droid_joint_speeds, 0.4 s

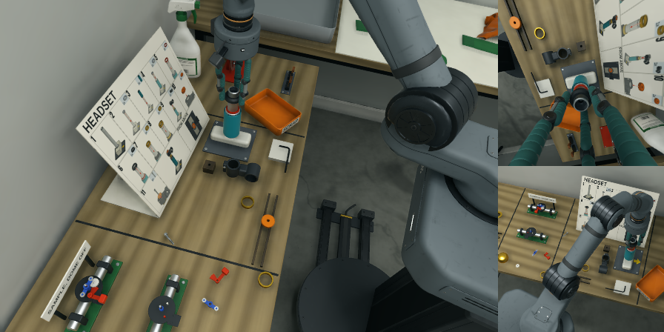R joints 2 16 44 90 -15 54 18, 614 -134 192, 0 -1 -100, 76 64 0, 45. Torso joints 815. Base. Camera 341 475 792, 19 -56 -81, -90 -42 8

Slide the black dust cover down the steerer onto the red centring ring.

[-0.02, 0.03, 0.21, 0.03, 0.08, -0.28, 0.08, 0.77, 0.000, 0.000, 0.000, 0.000]
